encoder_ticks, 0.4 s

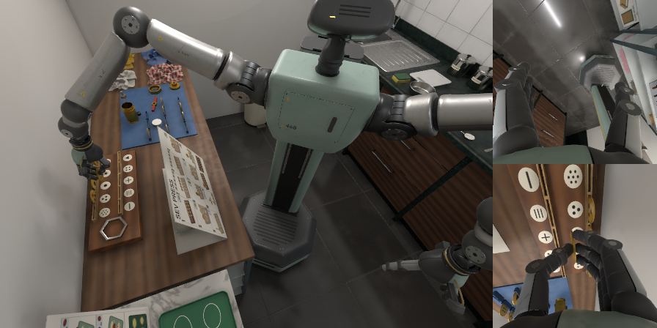R joints -22 123 -27 86 -35 27 155, 394 -714 942, 8 -10 -99, 60 -79 13, 0, tips 0 -10 144, 23 6 146, 0 6 146, -23 5 146. L joints -23 131 17 121 -59 25 -127, 435 372 1035, 0 0 -100, 0 -100 0, 126, tips 0 76 145, 23 -74 147, 0 -74 147, -23 -74 147. Torso joints 735. Base. Camera 730 -34 1706, -59 -16 -79, -32 95 4
1799,3447,1737,3023,1650,2356,3817,0,0,-10,144,23,6,146,0,6,146,-23,5,146,1787,3539,2241,3430,1372,2335,603,126,0,76,145,23,-74,147,0,-74,147,-23,-74,147,735,0,0,2048

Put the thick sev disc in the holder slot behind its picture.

1550,3481,1985,2880,1623,2407,3864,0,0,-2,140,23,1,144,0,3,144,-23,0,144,1790,3538,2240,3431,1371,2336,603,126,0,76,145,23,-74,147,0,-74,147,-23,-74,147,735,0,0,2048
